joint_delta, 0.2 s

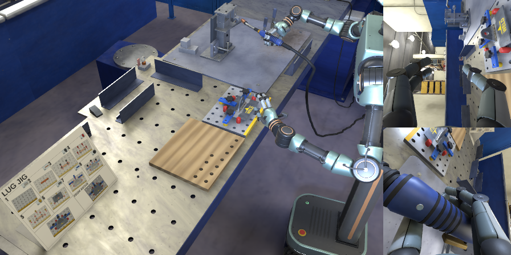R joints 15 53 82 101 -73 -41, 572 -400 212, 48 67 -57, 62 20 76, 0, tips 0 -4 139, 12 4 141, -12 7 142. L joints -16 43 116 127 -31 -87, 498 201 254, 66 -75 2, 5 2 -100, 60, tips 0 39 146, 12 -39 146, -12 -38 146. Torso joints 927. Base. Camera 291 1502 1283, 28 -69 -67, -94 -35 -3

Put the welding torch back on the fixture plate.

R519489492476480521500t500510495i500497499m500493498 L509491491486492511500t500500500i500500500m500500500 B500500500
